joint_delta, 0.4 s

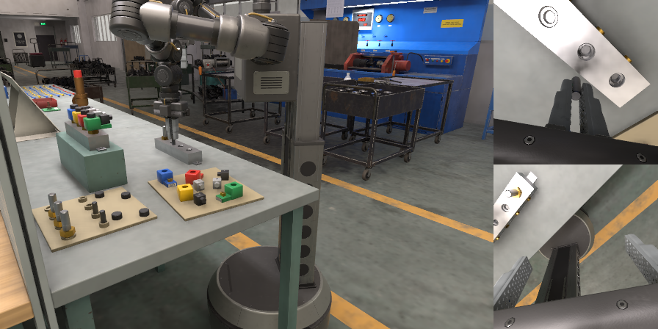R joints 127 33 -85 142 -79 38 -156, 335 -194 1163, 0 0 -100, 0 -100 0, 110. L joints 102 9 -111 126 -68 -1 86, 376 84 938, 0 0 -100, -87 49 0, 11. Torso joints 761. Base. Camera 269 1306 1253, -12 -94 -33, -99 13 0

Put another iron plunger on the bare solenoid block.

R502498501498500503500500 L494401525390497537674489 T498 B500500500
